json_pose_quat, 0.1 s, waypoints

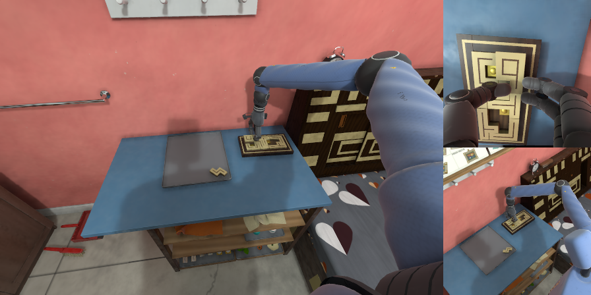R 905 -395 50, 0 1 -100, 99 -14 0, 17, tips 0 -22 159, 15 18 160, -15 18 160. Base. Camera 139 -25 728, 71 -16 -68, -22 -98 0
{"arm": {"position": [0.905, -0.395, 0.050], "rotation": [0.004, -0.754, -0.657, -0.005], "gripper": 0.017, "thumb": [0.000, -0.022, 0.159], "index": [0.015, 0.018, 0.160], "middle": [-0.015, 0.018, 0.160]}, "base": [0.000, 0.000, 0.000]}

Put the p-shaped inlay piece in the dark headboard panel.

{"arm": {"position": [0.906, -0.398, 0.050], "rotation": [0.002, -0.754, -0.657, -0.005], "gripper": 0.003, "thumb": [0.000, -0.017, 0.157], "index": [0.015, 0.014, 0.158], "middle": [-0.015, 0.013, 0.158]}}
